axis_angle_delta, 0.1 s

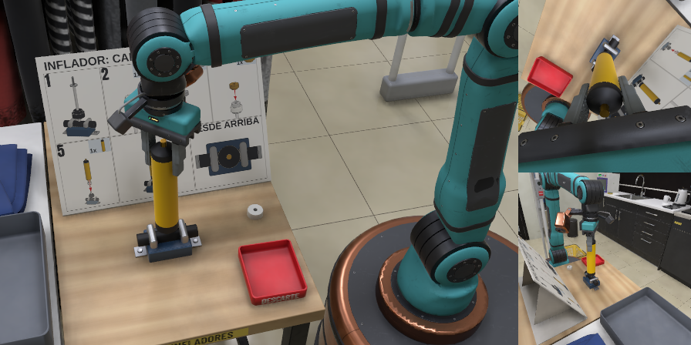R 668 136 996, 0 0 -100, 88 -47 0, 41. Camera 587 946 1742, -7 -73 -69, -100 3 6

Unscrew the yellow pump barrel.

position: -0.1 0.0 0.0; rotation: 0.00 0.00 1.00 36.5; gripper: 3.1
